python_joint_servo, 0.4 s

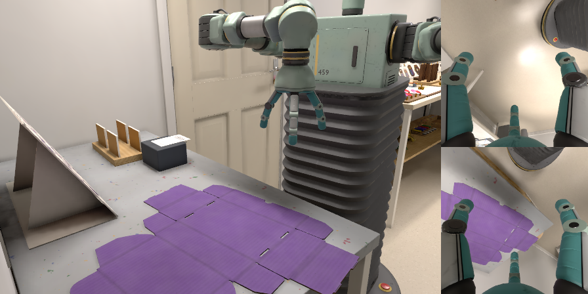R joints 97 7 -88 94 134 -113 34, 450 48 195, 0 0 -100, 0 100 0, 142, tips 0 -82 147, 71 41 147, -71 41 147. L joints 95 25 73 115 -56 -127 -7, 165 590 234, 0 0 -100, 0 -100 0, 142, tips 0 82 147, 71 -41 147, -71 -41 147. Torso joints 369. Base. Camera 1122 419 416, -70 -63 -33, -66 75 -3
right.servo_j([1.694, 0.121, -1.536, 1.644, 2.340, -1.969, 0.601])
right.gripper.move(0.142)
right.move_thumb(0.000, -0.082, 0.147)
right.move_index(0.071, 0.041, 0.147)
right.move_middle(-0.071, 0.041, 0.147)
left.servo_j([1.664, 0.435, 1.266, 2.014, -0.978, -2.212, -0.130])
left.gripper.move(0.142)
left.move_thumb(0.000, 0.082, 0.147)
left.move_index(0.071, -0.041, 0.147)
left.move_middle(-0.071, -0.041, 0.147)
torso.move(0.369)
base.move(0.000, 0.000, 0.000)

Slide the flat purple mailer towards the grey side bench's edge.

right.servo_j([1.695, 0.121, -1.535, 1.643, 2.341, -1.969, 0.600])
left.servo_j([1.626, 0.384, 1.182, 1.969, -0.924, -2.229, -0.114])
